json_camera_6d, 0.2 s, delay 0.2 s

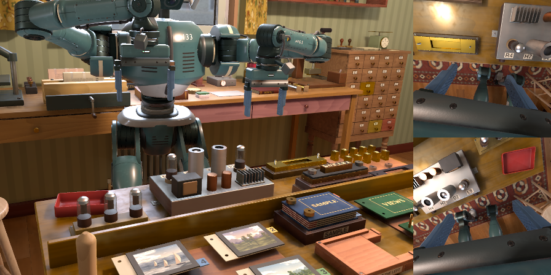R -148 -101 946, -4 96 29, -96 5 -27, 110. L 163 -74 1111, -4 96 29, -96 5 -28, 90. Camera 1142, 4 -96 -29
{"right": {"position": [-0.148, -0.101, 0.946], "rotation": [0.274, 0.291, -0.917, -0.961, 0.046, -0.273], "gripper": 0.110}, "left": {"position": [0.163, -0.074, 1.111], "rotation": [0.287, 0.291, -0.913, -0.957, 0.049, -0.285], "gripper": 0.090}}

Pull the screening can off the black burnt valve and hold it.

{"right": {"position": [-0.149, -0.101, 0.945], "rotation": [0.274, 0.291, -0.917, -0.961, 0.047, -0.272], "gripper": 0.110}, "left": {"position": [0.106, -0.050, 1.069], "rotation": [0.375, 0.283, -0.883, -0.926, 0.070, -0.371], "gripper": 0.052}}
